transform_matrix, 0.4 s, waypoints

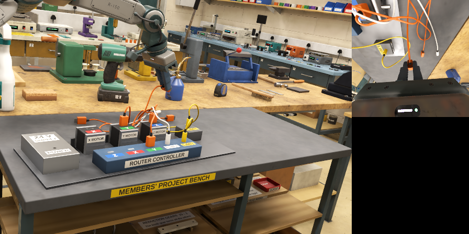R 780 116 150, 43 5 -90, -13 99 0, 12. Base. Camera 110 -858 398, 58 77 -28, 82 -56 15
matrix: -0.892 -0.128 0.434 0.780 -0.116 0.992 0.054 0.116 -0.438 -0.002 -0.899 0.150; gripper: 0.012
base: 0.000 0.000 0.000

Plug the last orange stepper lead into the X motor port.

matrix: -0.992 -0.113 -0.061 0.670 -0.113 0.994 -0.010 0.073 0.062 -0.003 -0.998 0.190; gripper: 0.000
